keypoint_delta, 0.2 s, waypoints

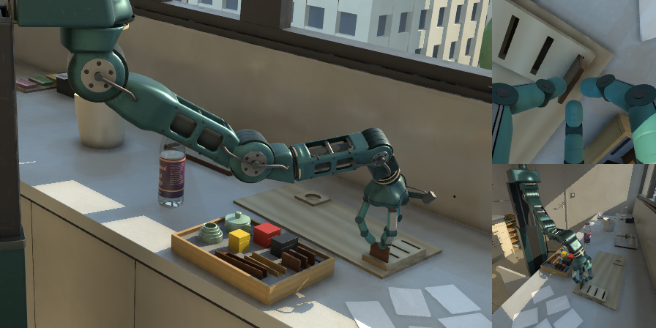R 349 724 1519, 0 100 0, -73 0 -68, 17, tips 0 -18 151, 14 8 150, -15 8 150. Base. Camera 1663, 2 35 94, 100 -7 0

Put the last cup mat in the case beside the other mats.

R500509500505500505495500496t500497502i504502502m497502502
